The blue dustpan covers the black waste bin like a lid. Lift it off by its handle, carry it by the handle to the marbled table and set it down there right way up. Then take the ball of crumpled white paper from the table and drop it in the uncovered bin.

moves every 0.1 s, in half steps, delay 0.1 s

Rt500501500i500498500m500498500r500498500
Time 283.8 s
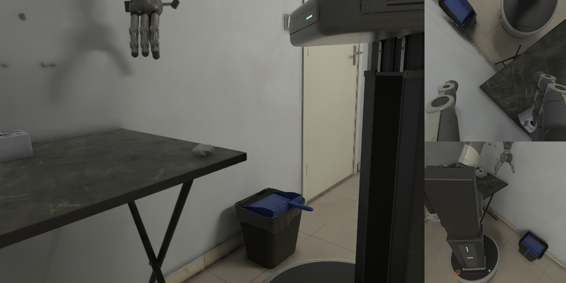C513 R453478506500600500501500400152t500408676i530590678m500590678r470590678e527361462

Rt500494496
Rt500509503i500481506m500487504r500484505
Rt500515506i500481506m500486504r500483505
Rt500518506i500481505m500487503r500484504
Rt500514504i500480503m500491501r500490501
Ri500480502m500493500r500493500
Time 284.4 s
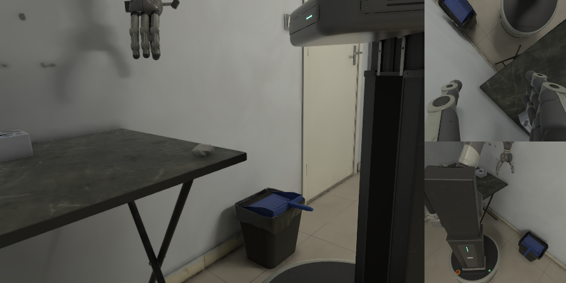C513 R453478506500600500501500400131t500420680i530570684m500575682r470572683e527361462

Rt500508501i500480501m500493500r500493500
R500500500t500508501i500480500m500493500r500493500
Rt500509501i500481500m500493500r500493500
Rt500509500i500481498m500493499r500493499
Rt500509500i500481497m500494499r500494499
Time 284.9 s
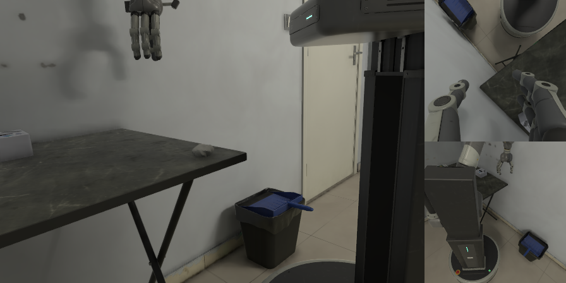C513 R453478506500600500501500400110t500432682i530540685m500564682r470562683e527361462

Rt500510499i500481496m500494499r500494499
Rt500511499i500482496m500494499r500494499
R508504503t500512498i500482494m500494498r500494498
R518510509t500512497i500482493m500494498r500494498
R535522517501502498500t500512497i500483493m500494498r500494498
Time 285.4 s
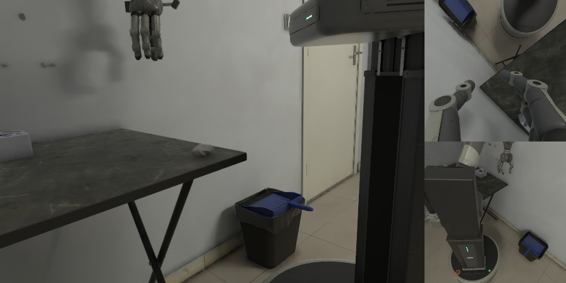C513 R454479506500600500501500400085t500447681i530512679m500555680r470552681e528361462

R550532526501504498500t500512496i500483492m500495499r500494498
R567540534500506497500t500509496i500484491
R579546541501508496500i500484491r500497499
R585550543502508497500t500503499i500487491
R585550543504508495500i500490492
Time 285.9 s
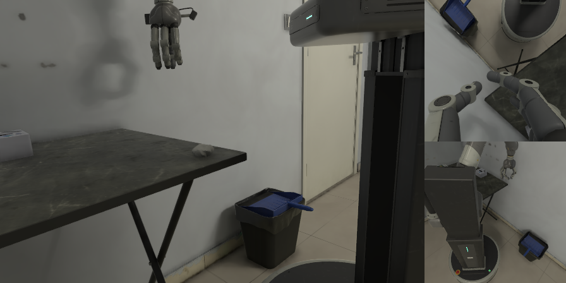C513 R471489515503600501496501400065t500461676i530488667m500549679r470545678e532361467

R585550543502510494500i500494494
R585552543502510494500i500496495
R585552543502510494500i500497495
R585552540503512492500i500498495
R584552542503512492500i500498495
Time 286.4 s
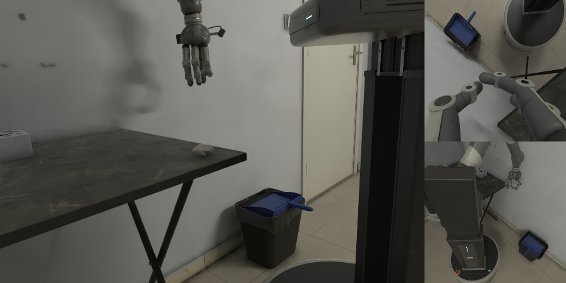C513 R495503527508600502487503401064t500461676i530479657m500549679r470545678e534364474

R582556541502510494500i500498495
R584554545505512494500i500498495
R584554542505512494500i500498495
R582554541503512492500i500498495
R584554542503512492500i500499495
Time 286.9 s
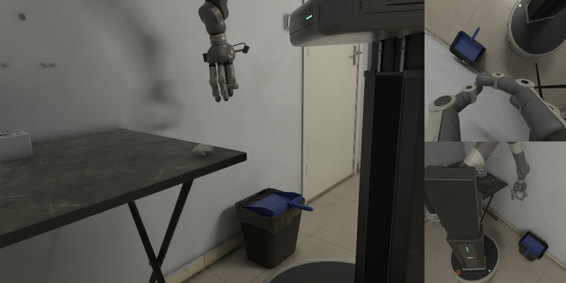C513 R518519539514599504476507403064t500461676i530476650m500549679r470545678e535372486

R583554544503512492500i500499495
R583552544505512494500i500499495
R584552542505512494500i500499495
R585550543503512492500i500499495
R585550543502510494500i500499495e511548541
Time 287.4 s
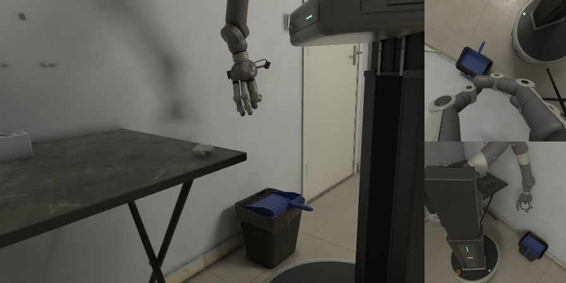C513 R542534551522598504465511407064t500461676i530474642m500549679r470545678e538384498

R585550543504510495500i500499495e514548541
R585548543505510494500i500500495e521550542
R587548544505510494500i500500495e527552541
R585550543504510495500i500500495e529556540
R584550542504508495500i500500495
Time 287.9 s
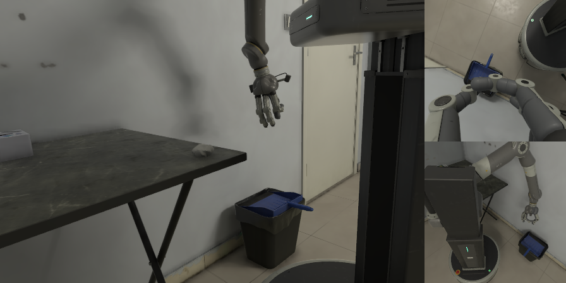C513 R566548563527596504457516411064t500461676i530473634m500549679r470545678e545398510

R584552542504508495500i500500495
R581556542502508497500i500500495
R570558537502506497500i500500495
R556558528i500501495
R537550518i500501495
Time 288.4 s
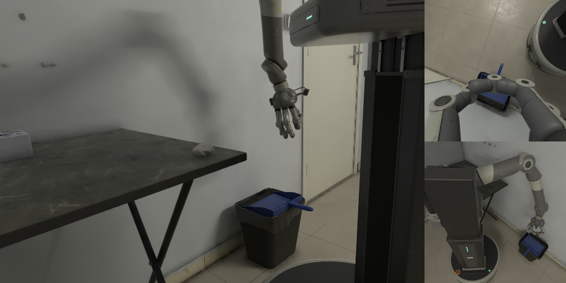C513 R587563574531595503451518415064t500461676i530474626m500549679r470545678e556417519

R518538509501500498500i500501495
R508522503i500501495
hold
Ri500500498
hold
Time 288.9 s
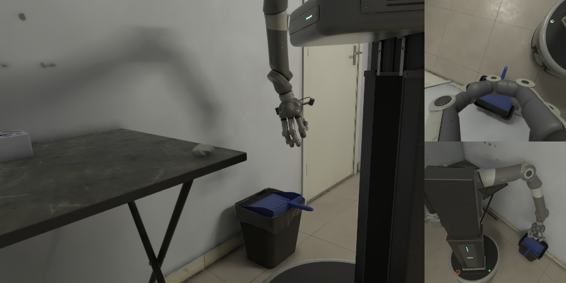C513 R592570576532595503451519415064t500461676i530475619m500549679r470545678e557422521

hold
R500504500
R500510500e500510500
R500522500e498520499
R500532500e498532499
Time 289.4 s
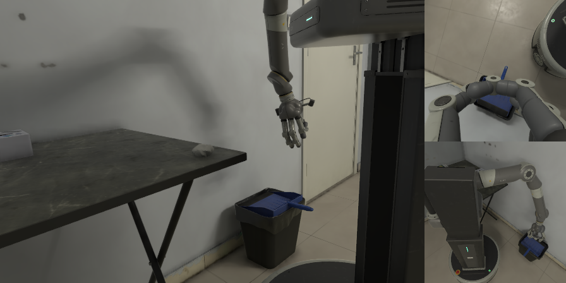C513 R591573576532595503451519415064t500461676i530475619m500549679r470545678e557425521

R500540500e498540499
R500546500e500546500
R500552500e500550500
R500550500e500548500
R500546500e500544500
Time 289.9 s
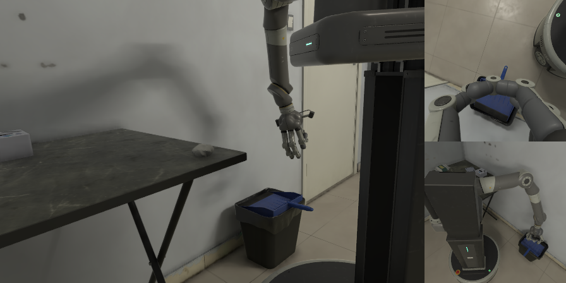C513 R591586576532595503451519415064t500461676i530475619m500549679r470545678e557438521

R500538500e500538500
R500536500e498536499
R500538500e500538500
R498534499e500534500
R500532500e500532500
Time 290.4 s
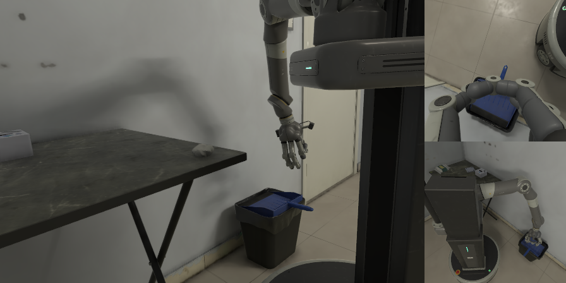C513 R591597576532595503451519415064t500461676i530475619m500549679r470545678e557449521

R500532500e500532500
R500532500e500532500
R500534500e498534499
R500538500e501536498
R500538500e501538498
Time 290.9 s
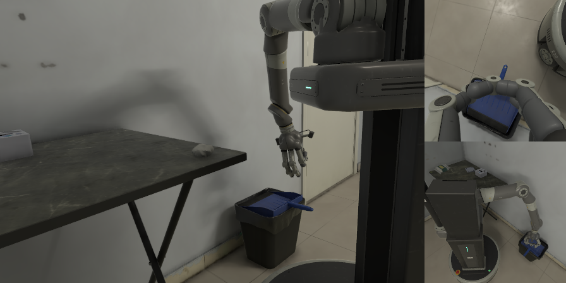C513 R591607576532595503451519415064t500461676i530475619m500549679r470545678e557458521

R500540500e498540499
R500542500e500542500
R500540500e500538500
R500532500e500532500
R500532500e500532500
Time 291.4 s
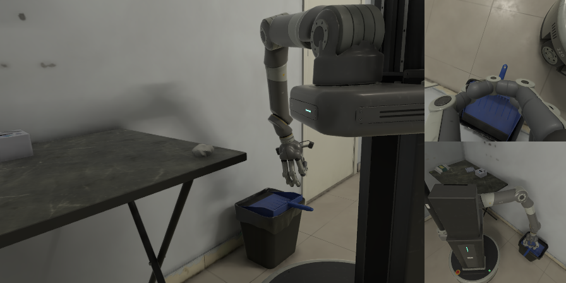C513 R591617576532595503451519415064t500461676i530475619m500549679r470545678e557469521

R500532500e500532500
R500526500e500526497
R500516500e500516497
Re500506497
R500500500
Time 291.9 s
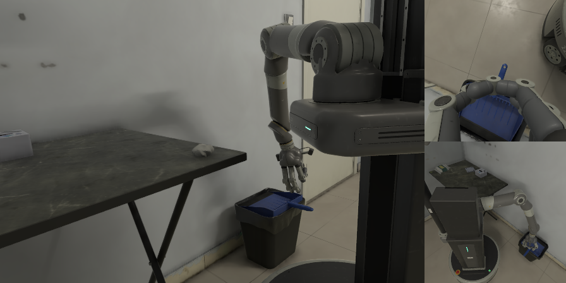C513 R591623576532595503451519415064t500461676i530475619m500549679r470545678e557475521

hold
hold
hold
R502512501502500501500
R505524504
R509540505500500503500
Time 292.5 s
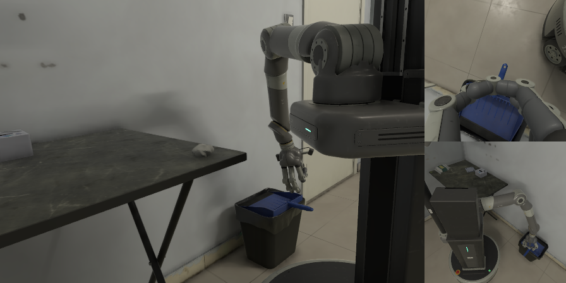C513 R592624576531595504451519415064t500461676i530475619m500549679r470545678e557477521

R511554509502498504500
R514572508504498505500
R513582510504498505500
R509582507
R505576506503500502500
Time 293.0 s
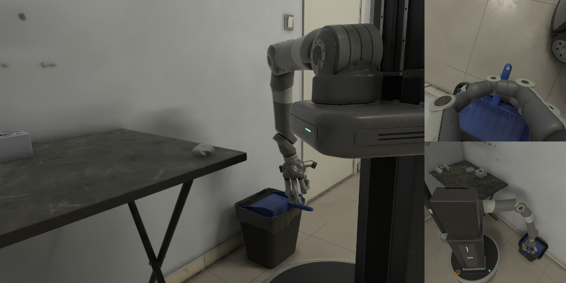C513 R595642579528596505451519415064t500461676i530475619m500549679r470545678e564495523

R502562504
R500548500
R497534500
R499524502
R500514500
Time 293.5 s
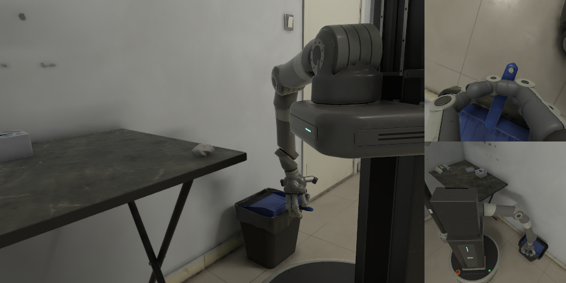C513 R595657579527596506451519415064t500461676i530475619m500549679r470545678e566508522

hold
hold
hold
hold
Rt500517501m500486500r500488501
Rt500526494m500484499r500491502
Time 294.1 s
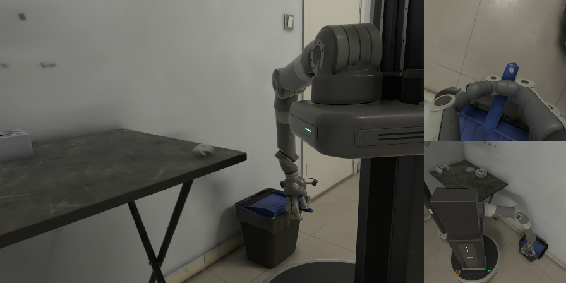C513 R595658579527596506451519415064t500461676i530475619m500549679r470545678e566508522

Rt500527493m500482497r500491502
Rt500527491m500482496r500490501
Rt500522492m500483495r500488500
Rt500520493m500483494r500488499
Rt500518492m500484494r500487499
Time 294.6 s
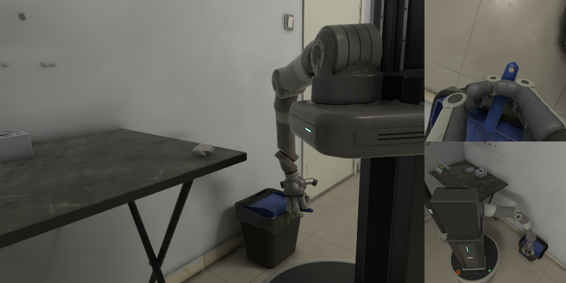C513 R595658579527596506451519415003t500496668i530475619m500522674r470528680e566509522

Rt500518492m500484493r500487498
Rt500518492m500484493r500489498
Rt500518492i500501501
Rt500518491
Rt500518490r500499500
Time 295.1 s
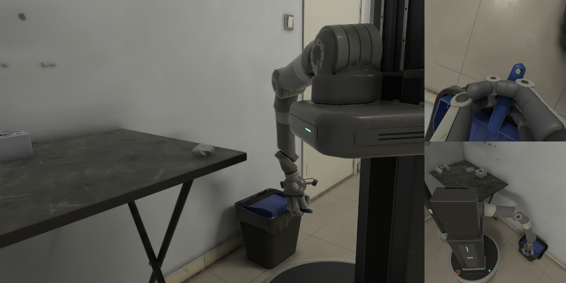C513 R595658579527596506451520415000t500505668i530475619m500523673r470514678e566509522

Rt500516488r500498500
R500498500
R500486500
R500474500i500499499
R499462502m500481493r500496498
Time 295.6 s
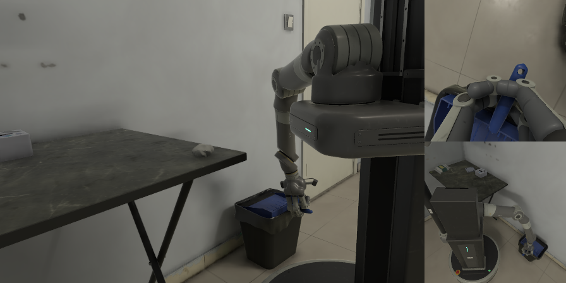C513 R595656579527596506451519415000t500507668i530475619m500524673r470515679e565506522

R499456502498500499500i500499500m500482493r500494498
R500442503r500491497
R499430502498500499500i500500501r500490496
R499422502500500497500i500501502r500488495
R499426502500500497500e482432497
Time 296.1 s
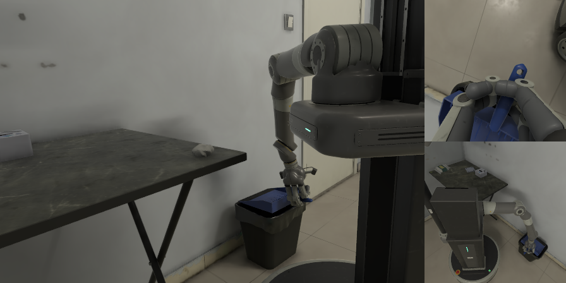C513 R595641579530595505452519415000t500506668i530474619m500524673r470513678e562491523

R499442502498500499500e488450496
R500462500
R500482497
R499490502
hold
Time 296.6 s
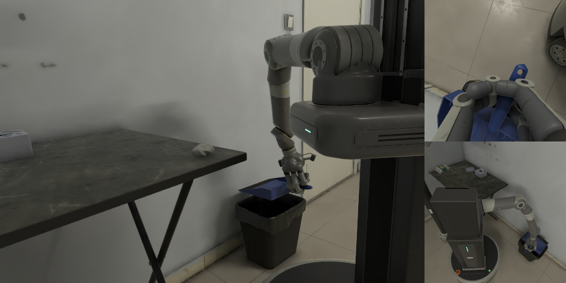C513 R595630579532595503452519414000t500506668i530474619m500524673r470512677e560483522

hold
hold
R500498500503500502500
hold
R500498500504500505500
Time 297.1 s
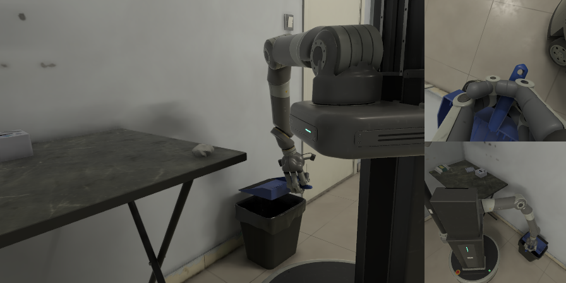C513 R595630579532595503452519414000t500506668i530474619m500524673r470512677e560483522

hold
hold
R495490496
R490480490502498501500
R482462481502494501500
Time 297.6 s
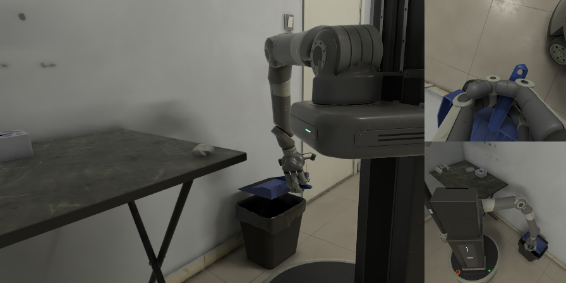C513 R594628578531595504452519414000t500506668i530474619m500524673r470512677e559480522

R472446471502492504500
R464428462502492504500
R457416457502490504500
R453410456502486504500
R453410456502486504500
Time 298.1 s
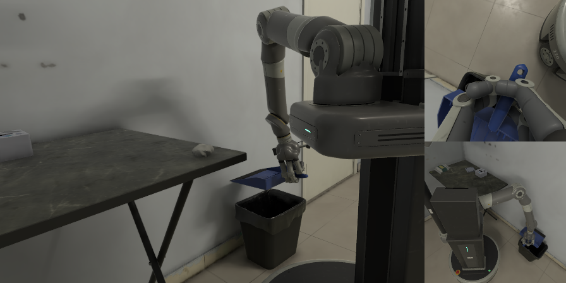C513 R584609568529595508461520410000t500506668i530474619m500524673r470512677e552457515

R453410456500486503500
R455408457500484503500
R455408457502482504500e484412442
R455410457501484506500e489416439
R456410456501484506500e501418433
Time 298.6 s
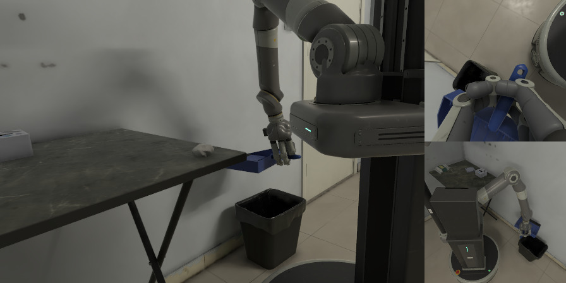C513 R571584556526596513475520405000t500506668i530474619m500524673r470512677e545432499

R457410454501482506500e513420427
R455410453501480506500e520424422
R454412455500480503500e524430420
R454412452500480503500
R454414449501478506500
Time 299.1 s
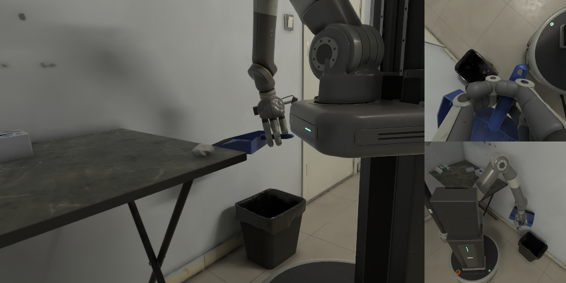C513 R558560544522596518493520402000t500506668i530474619m500524673r470512677e549411476

R452416448501478506500
R452418445499478504500
R448424442499476504500
R446428438499476504500
R442432435499476504500
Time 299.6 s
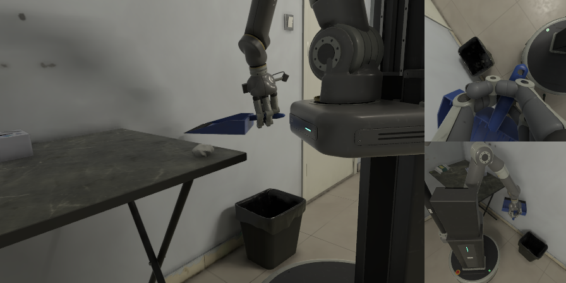C513 R544538528515596523515521403000t500506668i530474619m500524673r470512677e559398451

R437438434500474503500
R436444433500474503500
R433450430498476503500
R429456428498474503500
R425464427499474504500
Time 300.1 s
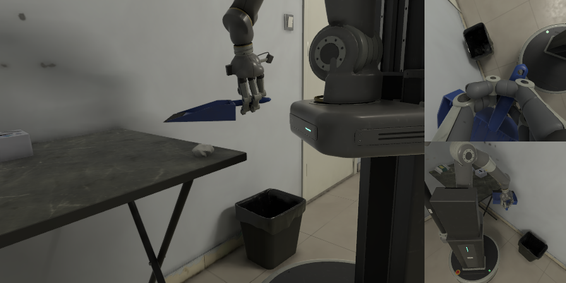C513 R527524509509596527538521410000t500506668i530474619m500524673r470512677e569394432

R423468426499474504500
R422472427499474502500
R419478428499476502500
R418484429498476503500
R417486431498476503500
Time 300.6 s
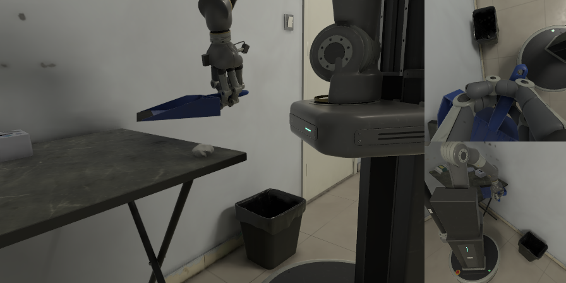C513 R505517489503596529559522422000t500506668i530474619m500524673r470512677e572394426

R415490430499476504500
R414494431499476504500
R414498431498478503500
R413502433498480503500i500501500r500501501
R413504433499480502500r500502502
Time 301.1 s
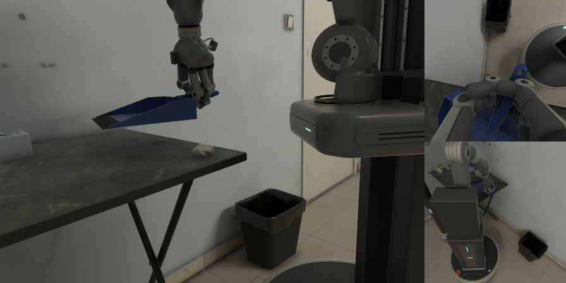C513 R482516470497595530574523436000t500506668i530474619m500524673r470512677e563395429

R415506434499482502500i500502500r500502503
R413512436499482504500m500483493r500498501
R415520440498486506500i500503502r500493499
R418526442496488505500i500503503r500489496
R434534454498492503500
